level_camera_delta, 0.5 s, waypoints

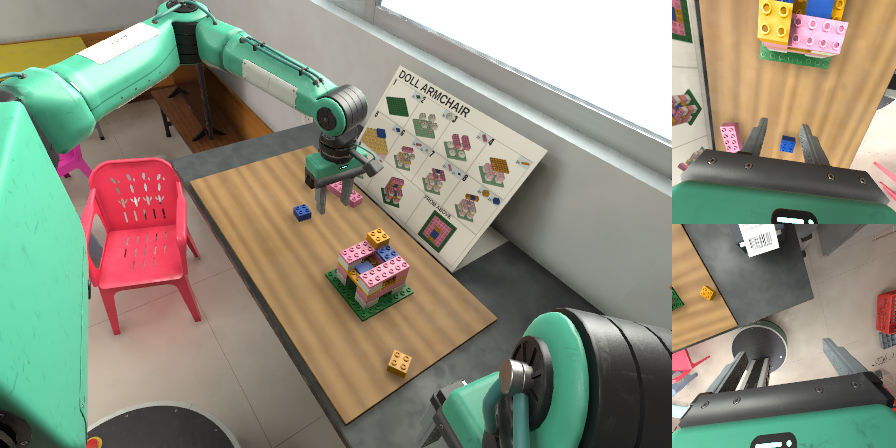R 137 374 72, 0 100 0, 39 0 -92, 110. L 36 534 624, 1 100 0, -85 1 -52, 48. Base. Camera 642, 5 69 72, 100 -8 0

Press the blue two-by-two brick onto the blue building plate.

R500500500 L435549563500503501500 B500500500
